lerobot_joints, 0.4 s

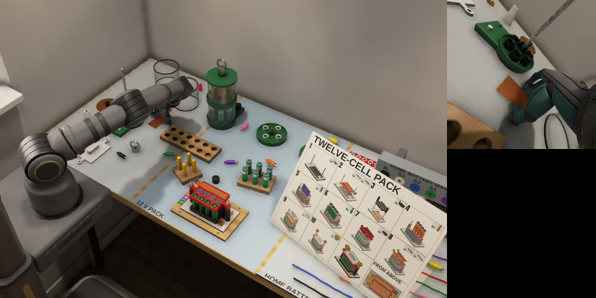R joints 27 74 43 61 -6 55 -93, 575 63 820, 0 -1 -100, 8 100 -1, 22, tips 13 15 91, 13 63 92, 5 37 58. Torso joints 566. Base. Camera -459 -913 2029, 60 40 -69, 56 -83 0
{"j1.pos": 27.3, "j2.pos": 73.8, "j3.pos": 43.5, "j4.pos": 61.3, "j5.pos": -6.0, "j6.pos": 55.3, "j7.pos": -92.6, "grip.pos": 28, "thumb_x.pos": 13.4, "thumb_y.pos": 14.8, "thumb_z.pos": 90.7, "index_x.pos": 13.5, "index_y.pos": 62.7, "index_z.pos": 91.7, "middle_x.pos": 5.4, "middle_y.pos": 36.7, "middle_z.pos": 57.8, "t1.pos": 566.1, "forward.pos": 0.0, "left.pos": 0.0, "turn_left.pos": 0.0}

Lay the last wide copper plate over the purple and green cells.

{"j1.pos": 27.9, "j2.pos": 71.4, "j3.pos": 44.0, "j4.pos": 62.7, "j5.pos": -5.6, "j6.pos": 56.1, "j7.pos": -91.6, "grip.pos": 9, "thumb_x.pos": 13.7, "thumb_y.pos": 20.9, "thumb_z.pos": 89.7, "index_x.pos": 14.5, "index_y.pos": 55.7, "index_z.pos": 89.8, "middle_x.pos": 5.4, "middle_y.pos": 36.7, "middle_z.pos": 55.6, "t1.pos": 566.2, "forward.pos": 0.0, "left.pos": 0.0, "turn_left.pos": 0.0}
